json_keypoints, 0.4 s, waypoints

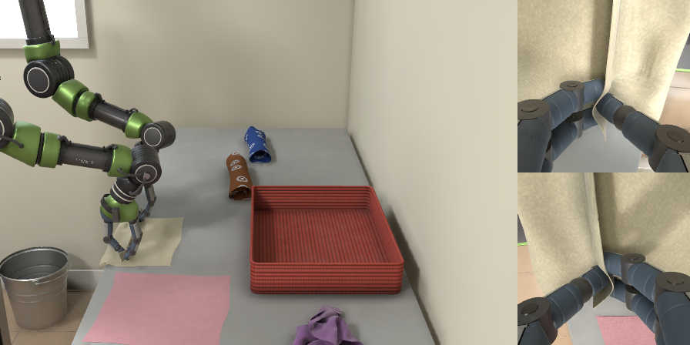R 357 -110 825, 4 1 -100, 100 -1 4, 0, tips 0 -4 145, 12 4 147, -12 6 147. L 358 104 825, 4 0 -100, -100 1 -4, 0, tips 0 2 145, 12 -6 147, -12 -5 147. Base. Camera 677 -1503 1587, 0 93 -37, 100 0 0
{"right": {"points": [352.1, -110.8, 944.7, 346.9, -109.9, 824.4, 366.9, -110.2, 825.2], "thumb": [0.0, -3.9, 145.3], "index": [11.5, 4.3, 147.0], "middle": [-11.5, 6.5, 147.2]}, "left": {"points": [353.8, 104.7, 945.0, 348.3, 104.2, 824.8, 368.3, 103.9, 825.5], "thumb": [0.0, 2.1, 144.8], "index": [11.5, -5.8, 147.0], "middle": [-11.5, -5.4, 146.7]}, "base": [0.0, 0.0, 0.000]}

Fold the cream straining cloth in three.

{"right": {"points": [361.9, -112.6, 944.7, 351.0, -111.9, 824.2, 382.8, -112.3, 825.5], "thumb": [0.0, -14.1, 146.1], "index": [11.5, 12.7, 147.0], "middle": [-11.5, 12.5, 147.2]}, "left": {"points": [361.8, 106.3, 945.0, 350.6, 106.3, 824.5, 382.1, 105.8, 825.7], "thumb": [0.0, 14.3, 146.0], "index": [11.5, -12.3, 147.1], "middle": [-11.5, -11.9, 146.8]}, "base": [-0.2, -0.2, 0.000]}
